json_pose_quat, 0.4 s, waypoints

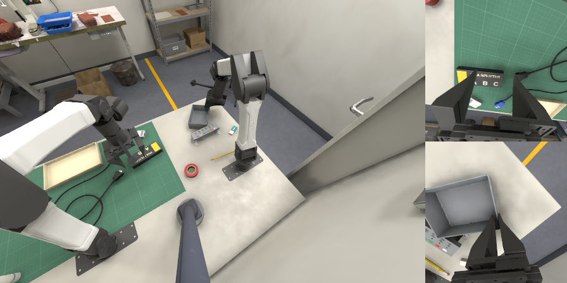R 445 -321 51, 12 17 -98, 80 -60 0, 11. L 268 102 111, -5 3 -100, -7 100 3, 75. Camera -100 -36 632, 46 -28 -84, -52 -86 0
{"right": {"position": [0.445, -0.321, 0.051], "rotation": [0.049, -0.891, -0.442, -0.094], "gripper": 0.011}, "left": {"position": [0.268, 0.102, 0.111], "rotation": [0.024, 0.036, -0.999, -0.016], "gripper": 0.075}}

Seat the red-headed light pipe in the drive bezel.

{"right": {"position": [0.446, -0.322, 0.051], "rotation": [0.047, -0.892, -0.440, -0.096], "gripper": 0.000}, "left": {"rotation": [0.024, 0.036, -0.999, -0.017]}}
